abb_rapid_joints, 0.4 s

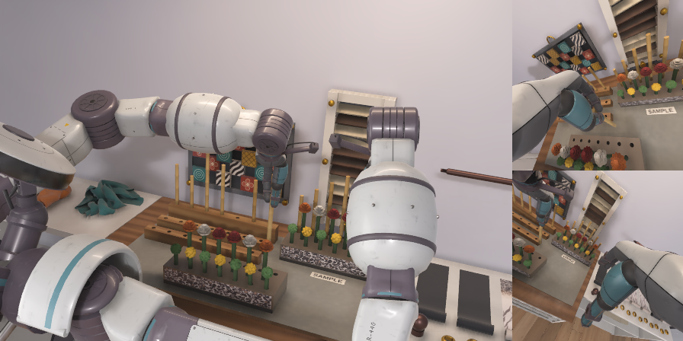R joints -33 83 115 107 95 -99 10, 489 -627 370, 0 0 -100, 100 0 0, 119, tips 21 -14 152, 30 130 154, 6 130 155. L joints 151 -12 -90 75 80 -103 107, 678 -345 264, -1 -2 -100, -92 -40 2, 0, tips 23 -48 152, 30 -68 149, 6 -68 149. Torso joints 284. Base. Camera -540 -725 860, 87 31 -38, 36 -93 5
T_ROB_R: MoveAbsJ [-32.6,82.8,115.2,106.6,94.7,-98.8,10.2], vmax, fine, tool0;
T_ROB_R: g_MoveTo 119.0;
T_ROB_R: Set_thumb [21.3,-13.6,151.9];
T_ROB_R: Set_index [29.9,129.6,153.6];
T_ROB_R: Set_middle [5.7,130.3,154.5];
T_ROB_L: MoveAbsJ [150.7,-12.5,-89.7,74.9,80.2,-102.6,107.1], vmax, fine, tool0;
T_ROB_L: g_MoveTo 0.0;
T_ROB_L: Set_thumb [22.9,-47.9,151.8];
T_ROB_L: Set_index [30.0,-67.5,148.9];
T_ROB_L: Set_middle [6.0,-68.4,148.8];
Set_torso [283.5];
Set_base [0.0,0.0,0.0];

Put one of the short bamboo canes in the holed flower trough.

T_ROB_R: MoveAbsJ [-32.6,82.8,115.2,106.7,94.7,-98.8,10.3], vmax, fine, tool0;
T_ROB_L: MoveAbsJ [151.5,-17.0,-89.8,74.6,82.7,-103.2,112.5], vmax, fine, tool0;
T_ROB_L: Set_thumb [22.7,-51.0,151.4];
T_ROB_L: Set_index [30.7,-65.8,147.8];
T_ROB_L: Set_middle [6.3,-65.6,147.3];
Set_base [-0.1,0.1,0.0];
